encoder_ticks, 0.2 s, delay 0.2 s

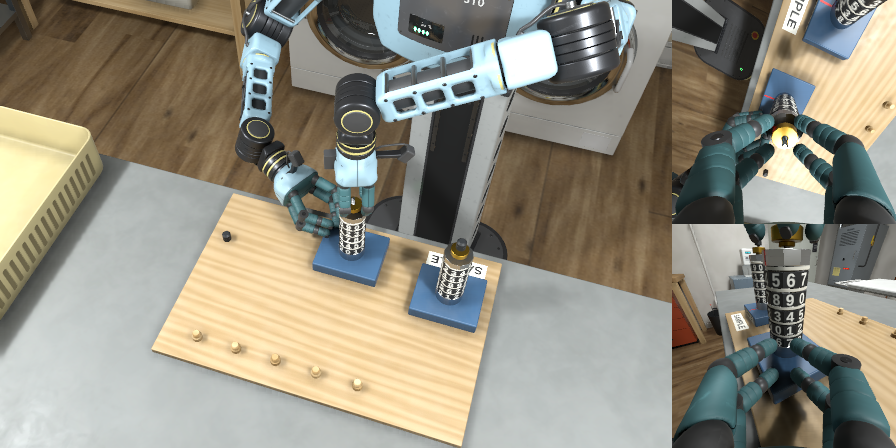R joints -6 40 -20 110 107 -43 11, 425 -81 63, 34 91 -24, 94 -35 0, 12, tips 19 -15 131, 19 14 131, -19 15 131, -19 -14 131. L joints 123 3 -122 87 -52 67 96, 448 -28 181, 0 0 -100, 87 50 0, 20, tips 18 18 131, 19 -18 131, -19 -18 131, -19 19 131. Torso joints 730. Camera 1116 266 1111, -53 -26 -81, -44 90 0
1979,2508,1825,3296,3269,1555,2175,12,19,-15,131,19,14,131,-19,15,131,-19,-14,131,3445,2081,660,3034,1453,2810,3140,20,18,18,131,19,-18,131,-19,-18,131,-19,19,131,730

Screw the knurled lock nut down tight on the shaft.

1980,2508,1823,3293,3267,1554,2176,13,19,-15,131,19,14,131,-19,14,131,-19,-15,131,3514,2029,576,3028,1571,2758,3705,20,19,18,132,19,-18,131,-19,-19,131,-19,19,131,730
